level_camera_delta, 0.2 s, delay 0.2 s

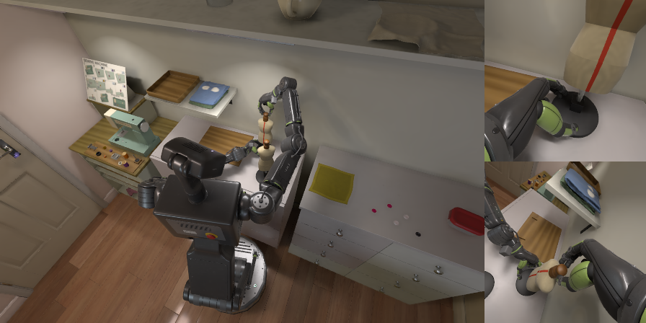R 69 825 949, 0 100 -1, -85 1 53, 22, tips 14 28 125, 24 64 126, 7 64 126, -10 40 66, -22 39 60. L 39 1120 942, 73 68 12, 9 9 -99, 66, tips 15 -6 124, 24 -87 125, 6 -88 125, -10 -40 66, -21 -39 60. Base. Camera 1147, -6 80 60, 100 7 0

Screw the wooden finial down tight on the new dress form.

R499502501500573500483t502519494i498492497m499492495r500500497l501500497 L499510500500499501485t495491500i500500500m498504500r500500500l500500500 B500500500
